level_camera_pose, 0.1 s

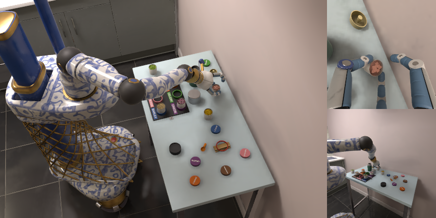R 182 1345 1125, 64 71 30, 68 -35 -64, 48, tips 0 -31 147, 28 16 147, -29 17 147. Camera 2139, -5 80 59, 100 6 0
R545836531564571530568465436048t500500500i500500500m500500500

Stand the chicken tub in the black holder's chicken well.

R545837531564571530568465436029t500507500i491495500m511494500
